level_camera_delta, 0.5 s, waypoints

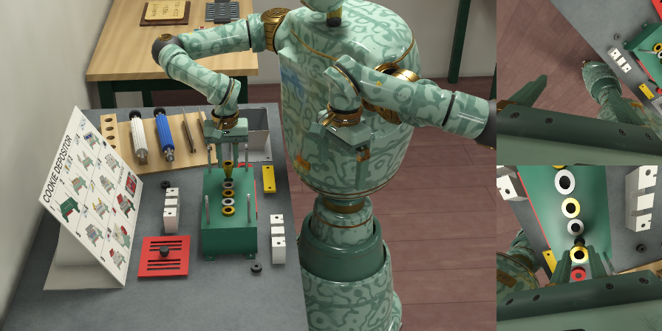R -78 983 1482, 1 100 0, -100 1 -3, 29. L 173 793 1160, 0 100 0, -54 0 84, 110. Base. Camera 1125, -1 56 83, 100 2 0

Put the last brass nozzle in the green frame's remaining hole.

R500513500500500500491 L500500500 B500500500
